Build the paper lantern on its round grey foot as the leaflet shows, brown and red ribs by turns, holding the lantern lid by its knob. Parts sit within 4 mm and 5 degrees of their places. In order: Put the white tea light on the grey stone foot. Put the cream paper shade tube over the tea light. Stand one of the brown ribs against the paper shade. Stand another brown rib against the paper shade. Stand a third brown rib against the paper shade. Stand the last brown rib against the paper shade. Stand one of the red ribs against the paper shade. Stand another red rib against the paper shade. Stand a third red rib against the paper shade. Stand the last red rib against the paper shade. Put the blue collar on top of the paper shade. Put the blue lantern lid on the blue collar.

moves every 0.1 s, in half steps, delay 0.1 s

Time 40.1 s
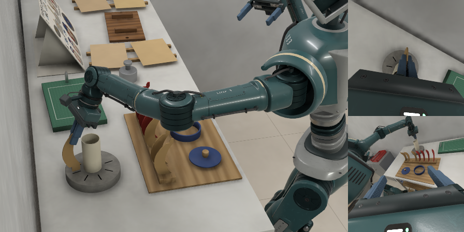C534 R571700689441534427428518567110e640746715 L431748577462590479450499586003e507692539

L500510500
L500510500
L500510500
L500510500
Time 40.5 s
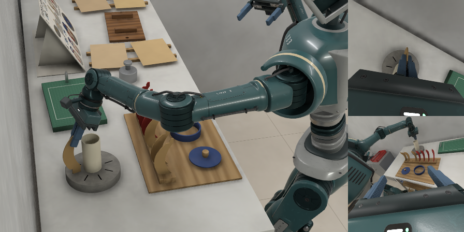C534 R571700689441534427428518567110e640746715 L431750577462590479450499586003e507692539

L500510500
L500512500
L500512500
L500510500
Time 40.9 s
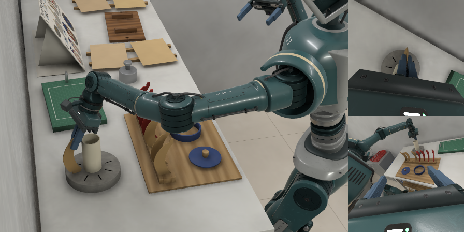C534 R571700689441534427428518567110e640746715 L431753577462590479450499586003e507693539

L500508500
L500508500
L500506500
hold
